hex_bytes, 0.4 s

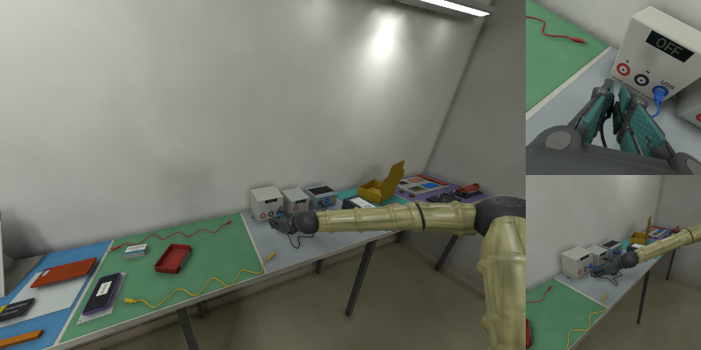R 55 557 690, -51 54 67, 78 -3 63, 11. Camera 638, 0 40 92, 100 0 0

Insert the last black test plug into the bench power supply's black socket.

79093B7E95399099E4FF5
